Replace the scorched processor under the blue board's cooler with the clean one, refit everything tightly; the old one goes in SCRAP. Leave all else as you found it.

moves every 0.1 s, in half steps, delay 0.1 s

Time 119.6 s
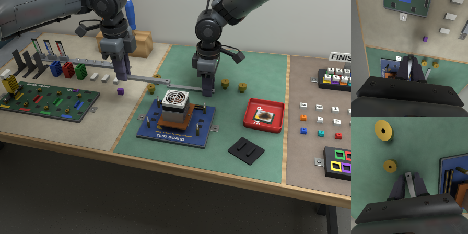C542 R517651444500600500472500404017e547541386 L457625431500600500528500596013e405557375

hold
hold
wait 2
R500492500
R502482499
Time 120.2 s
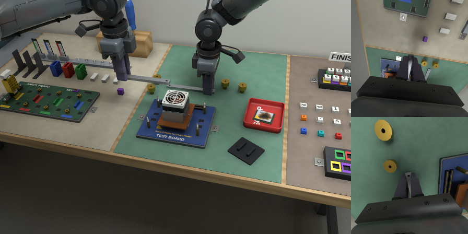C542 R517651444500600500472500404013e548541386 L457625431500600500528500596013e405557375

R506472485
R516464468
R528454447
R535448429
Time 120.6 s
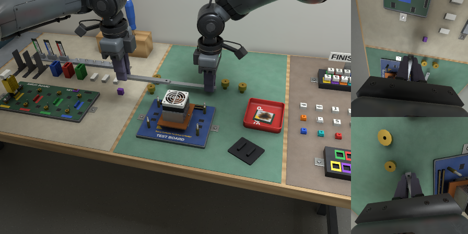C542 R519644439500600500472500404013e559543378 L457625431500600500528500596013e405557375

R539448421
R539450421e568500434
R539452421e564494438
R539454421
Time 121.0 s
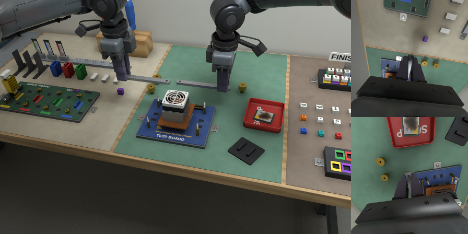C542 R528632422500600501472501404013e575543363 L457625431500600500528500596013e405557375

R531464435
R523474453
R509486476
hold
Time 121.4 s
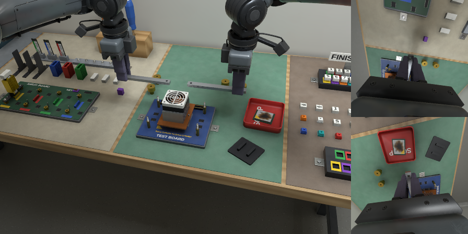C542 R534625410500600500472500404013e582542354 L457625431500600500528500596013e405557375

hold
hold
R485486486e503498500 L513492498e516502485
R464472472e507492512 L528486494e537504473
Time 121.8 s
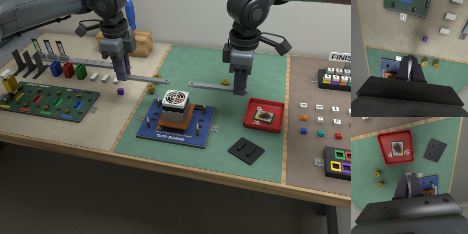C542 R533625409500600500472500404013e582542354 L457625431500600500528500596013e407557373

R444464462500498500500e505488534 L545486487e541506475
R426462460e496488555 L556488488e529504486
R411472464e478488571 L562498486e512502503
R410490469e464490576 L562510484e499500526
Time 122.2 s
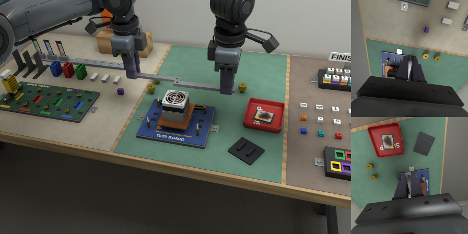C542 R519617401500600500473500404013e580539365 L468622429499600500528500596013e414557371

R423514477e463494565 L558522487e491500542
R444538484e468496544 L549532489
R467562492e478506514 L537542490
R483578498e485518484 L524548492500498497500
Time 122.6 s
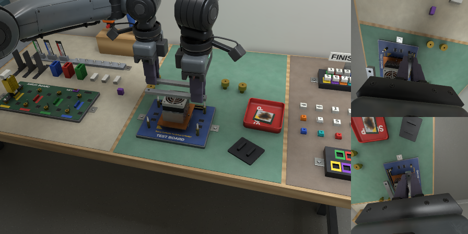C542 R504622396501600500473500404013e573539375 L480628426499600500528500596013e412557381

R494572499 L512542496
R500556497 L503530498
R503532500 L501518502
R500514500 L500510500
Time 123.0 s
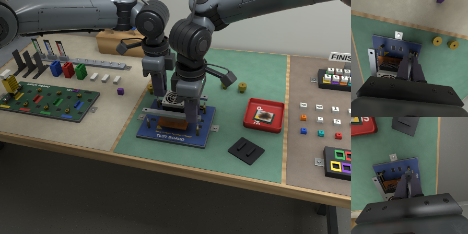C542 R503636396500600500473500404013e571541372 L482636425500600500527500596013e410556386

hold
hold
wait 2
R500500500
R500502500 L501502502
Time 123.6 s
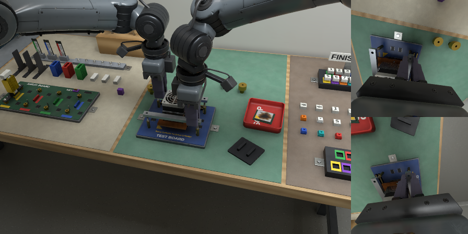C542 R503637396500600500473500404013e571541372 L482637425500600500527500596013e410556386

R500506500 L501506502
R500510500 L500510500
R500516500 L499516498
R500520500 L500518500
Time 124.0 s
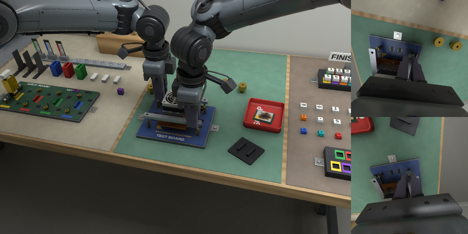C542 R503640396500600500473500404013e571542372 L482639425500600500527500596013e410556388

R500516500 L500516500
R500510500 L500510500
R500506500 L500506500
R500504500 L500504500
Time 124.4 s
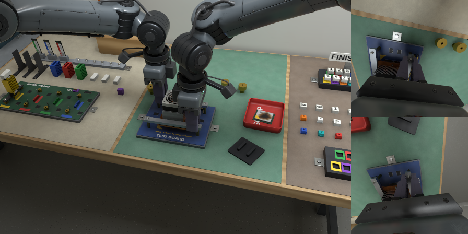C542 R503642396500600500473500404013e570542371 L482642425500600500527500596013e410555389

hold
hold
R500500500500500500515 L500500500500500500515
hold
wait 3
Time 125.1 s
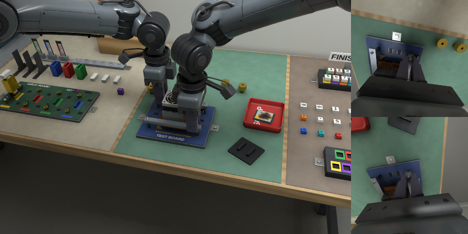C542 R503643396500600500473500404026e570542371 L482642425500600500527500596020e410555389

hold
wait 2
R500494500 L500494500
R500488500 L498488501
R500478500 L500480500
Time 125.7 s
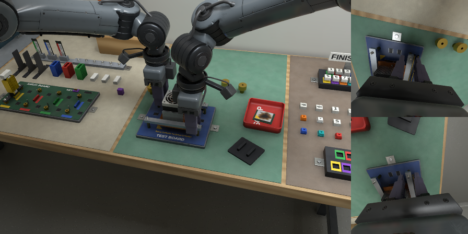C542 R503642396500600500473500404028e570542371 L482641425500600500527500596028e410555389

R502472503500498500510 L501474502500498500510
R511476514500488500500 L500474507500480500500
R524482529500474500500 L498480517500458500500
R540488547500458500500 L495484531500434500500
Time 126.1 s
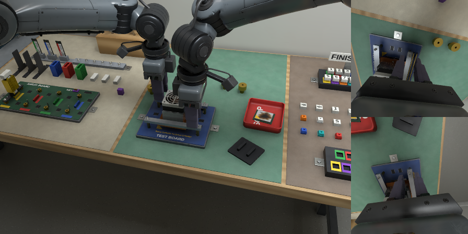C542 R505637398500600500479500402028e573540373 L482636426501600500517500599037e411556384

R555492564500446500500 L493486545498416501500
R561496572500440500500 L493488555500408500500
R562500571500440500500 L492492560501406502500
R562502571500440500500 L489496563501406502500
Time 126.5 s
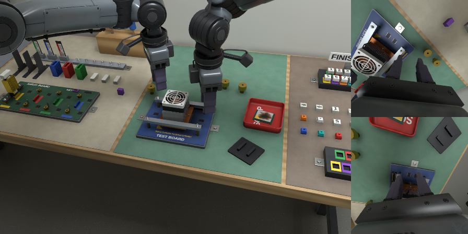C542 R517635412500600500520500402038e577531382 L480634436500600500454500589038e416557381

R564502572500440500500 L490500564500406500500
R561504572500440500500e503460540 L492504563500406500500
R561506572500440500500 L491510559501408502500
R558508572500440500500 L493516550501408502500
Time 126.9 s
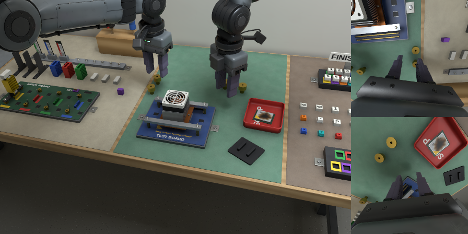C542 R531636428500600500562500421038e578523391 L478634450500600499407500536038e424556384

R556512566500442500500 L494522539501410502500
R544514549502452499500 L496522525503426500500
R529514533502466499500 L498520511503448500500
R511512514500482500500 L497514502500474500500
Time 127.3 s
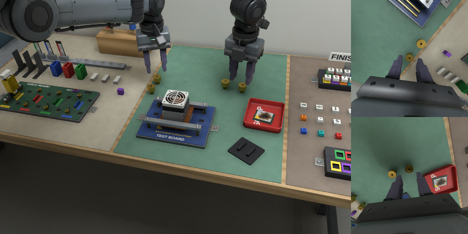C542 R542639441500600500587500451038e574520396 L477638458500600500403500476038e429555387

L500506500500492500500
R500502500
hold
hold
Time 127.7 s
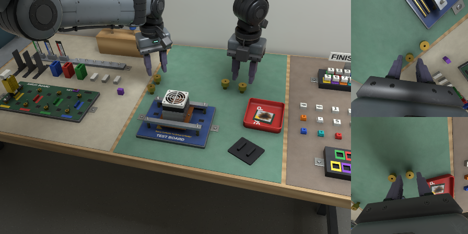C542 R542640442500600500589500455038e573520397 L477640458500600500405500468038e430555387

hold
R500518500 L500520500500504500500
R500536500 L500538500500506500500
R498536497500502500500 L500534500
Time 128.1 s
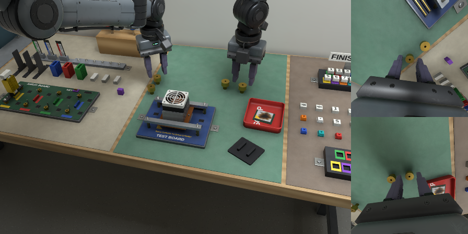C542 R542644442500600500589500455038e570522397 L477644458500600500404500471038e431555388

R499524498 L501522502
R503514500 L500514500
R502510499 L500508500
L500504500
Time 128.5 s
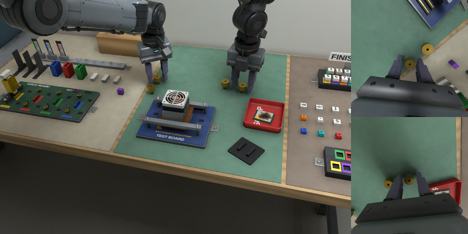C542 R543648441500600500589500454038e567524396 L477648458500600500404500471038e432554390

hold
hold
R500500503500500500462 L498500501500500500462
hold
hold
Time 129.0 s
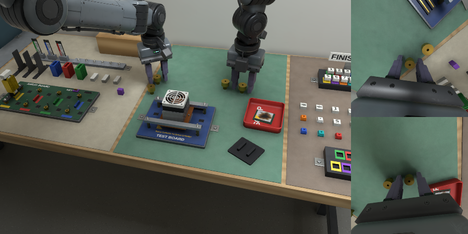C542 R542648442500600500589500455038e567524396 L477648458500600500404500471038e432554390

hold
hold
hold
hold
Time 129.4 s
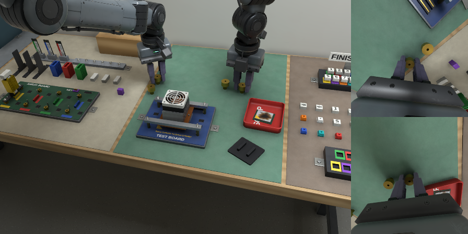C542 R542648442500600500589500455024e567524396 L477648458500600500404500471024e432554390

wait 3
Le492500503
hold
Le486500508
R500496500 L502496499
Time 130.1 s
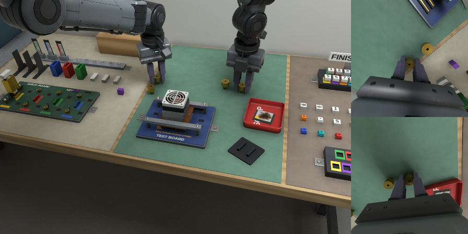C542 R542648442500600500589500455024e567525396 L477648458500600500404500471024e430554391

R500488500 L500488500
R496480495500492500500 L501474494499484498500
R486476488500476500500 L499458486500456500500
R472474476500458500500 L497450460500430500500
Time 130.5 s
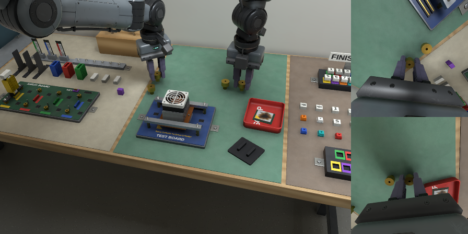C542 R541644441500600500593500462024e570522396 L477642457500600500410500456024e429555387

R457470462500440500500 L495450429500408500500
R445468453498430501500 L493458406500394500500
R441470451498428501500e501470522 L493470396500390500500
R440474452500428500500 L493480393498390501500e464500432
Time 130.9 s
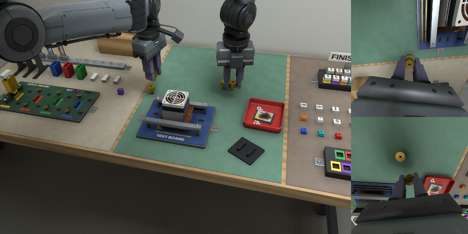C542 R530637431500600500599500511024e573516399 L476633438501600500465501406024e424557368

R437476449500428500500 L493488393498390501500
R439480451500428500500 L490494393498390501500
R443484453500428500500 L493500393498392501500
R453490463500436500500e478500511 L494508408498402501500
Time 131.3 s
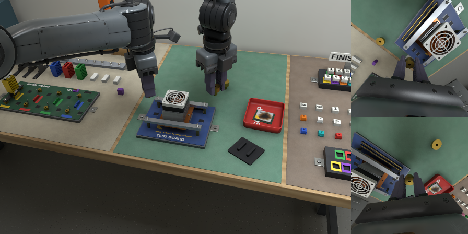C542 R517633420500600500578500562024e569512404 L474631415501600500547500412024e420556353

R465500473500452500500e484510502 L496514431501416502500
R481508484498470501500e486510501 L497516460501444502500
R494508495 L498512484500476500500e511492482
R500504503500498500500 L499506498e496500501
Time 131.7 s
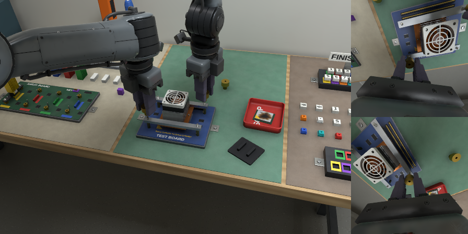C542 R512634416499600500560501580024e566513405 L473634404500600500580500440024e426552342

L501502502500500500500
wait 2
R500500500
hold
R500502500 L500500503
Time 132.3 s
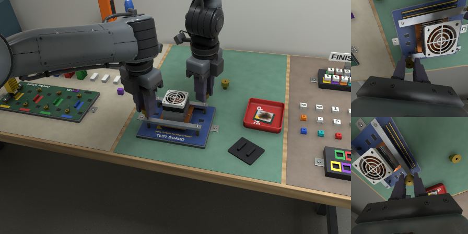C542 R512634417500600500560500580024e566513405 L473634405500600500580500440024e426552342

R500504500 L500504503
R500508500 L500508500e497502502
R500510500 L502510499e491502504
R499510498 L500508500e491502504
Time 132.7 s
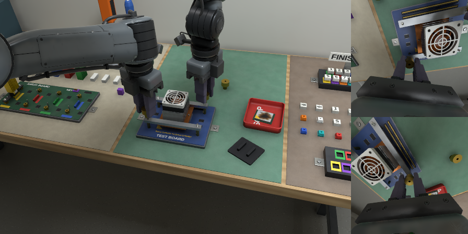C542 R512636417500600500560500580024e565514405 L473636405500600500580500440024e425552342

R500508500 L500506500e494500502
L500506500
R500502500
hold
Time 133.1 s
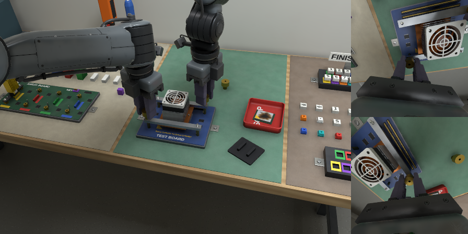C542 R512637416500600500560500580024e565515404 L473637405500600500580500440024e425552343

hold
R500502500502546499500 L500502500500546500500
R500502500500592500500 L500502500500594500500
R500502500500610500500 L500502500500610500500e433510534
R498502501500612500500 L500502500500610500500
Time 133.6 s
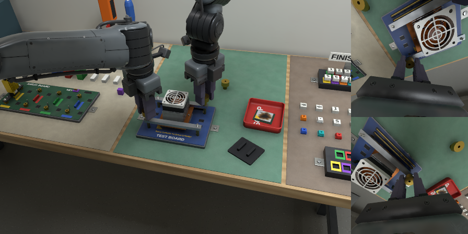C542 R512637416500600500589500546024e568520399 L473637405500600500546500411024e415554348

R498502501500610500500 L498502501500612500500
R498502501500610500500 L500502503500612500500
R498502501500612500500 L500502503500612500500
R498500501500612500500 L500502503500612500500
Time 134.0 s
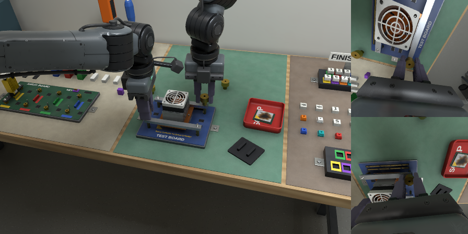C542 R512637416500600500594500465024e571528390 L473637405500600500465500406024e405555353

R498502501500612500500 L500502503502612499500
R498502501500610500500e499530466 L500502503502610499500
R498500501500612500500 L500502503503610500500
R498500501500612500500 L500502503503612500500e477500542
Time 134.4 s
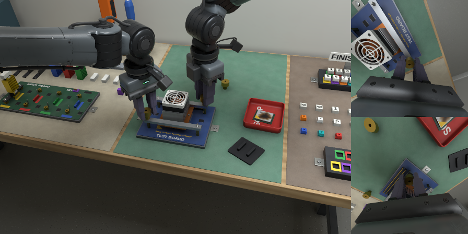C542 R512637416500600500537500407024e571535382 L473637405500600499407500463024e400555359

R498500501501612502500 L500502503502612499500
R498500501501610502500 L500502503502612499500
R498500501501610502500 L502502503502612499500
R498500501501610502500 L502502503502610499500
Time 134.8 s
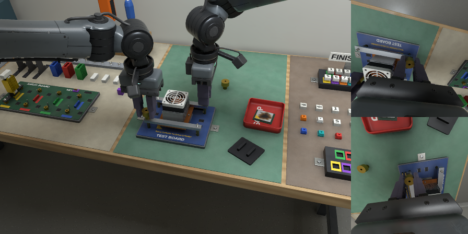C542 R512637416500600500456500410024e569542373 L473637405500600500411500545024e397555367

R498500501501612502500 L502502503502610499500e492498560
R498500501501610502500 L502502503502612499500
R498500501501610502500e476526458 L502502503502612499500
R498500501501610502500 L502502503502612499500
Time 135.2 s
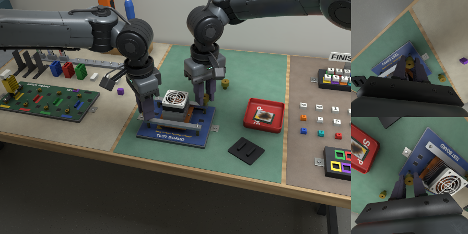C542 R512637416500600500404500473024e564548363 L473637405500600500473500596024e396554380

R500500503501610502500 L502502503502612499500
R500500503500610500500 L503502500502612499500
R500500503500610500500 L503502500499612498500
R500500503500610500500 L503502500499612498500
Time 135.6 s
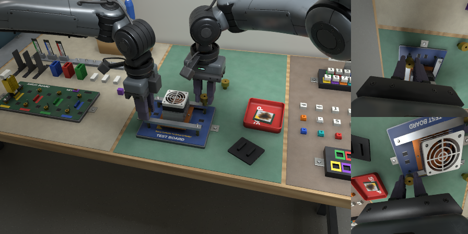C542 R512637416500600500416500554024e555554351 L473637405500600500554500584024e396551396

R500500503500610500500e464514455 L503502500500610500500
R500500503500610500500 L503502500500610500500
R500500503500610500500 L503502500500612500500
R500500503500610500500 L501502502500612500500
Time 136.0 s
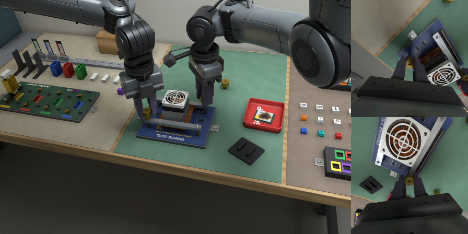C542 R512637416500600500484500599024e547557341 L473637405500600500599500517024e399545411

R500500503500608500500e455506456 L501502502500612500500
R500500503500610500500e446504458 L500502500500612500500
R500500503501610502500e441502471 L500502500500610500500
R500502503501602502512e441500484 L500502500500602500512
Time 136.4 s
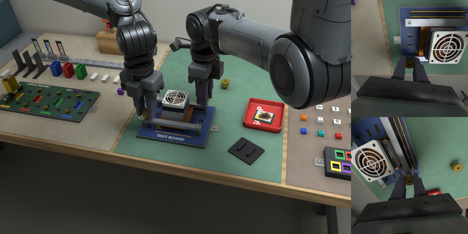C542 R512637416500600500563500578024e537558333 L473637405500600500578500438024e404539422

R500502500501562502500 L500502500500564500500
R500502500501522502500 L500502500500524500500
hold
hold
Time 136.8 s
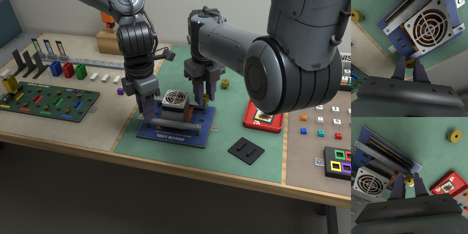C542 R512637416500600500588500548036e532558332 L473637405500600500548500412027e406537426

hold
L500500500
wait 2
R498500501500452500500 L500500500500452500500
R498500501500406500500 L500500500500406500500
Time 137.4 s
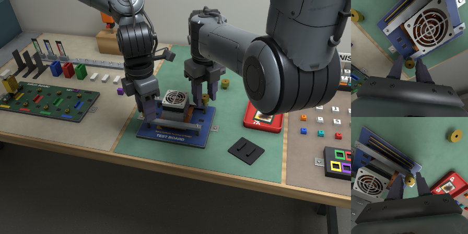C542 R512637416499600500585500552036e533557332 L473637405500600500552500415036e405538424

R503500500502392499500 L502500499500392500500
R502500499500390500500 L501500502500390500500
R500500500500390500500 L500500500500390500500
R498500501500392500500 L497500500500390500500
